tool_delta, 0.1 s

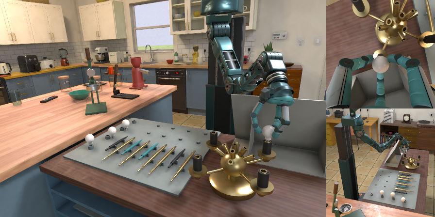R 330 307 630, -20 96 -17, -20 13 97, 39, tips 0 -28 152, 24 14 152, -23 13 152. Base. Camera 481, -2 31 95, 100 6 0

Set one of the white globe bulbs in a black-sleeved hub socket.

R500500501500499498506t500496500i504502500m496502500 B500500500
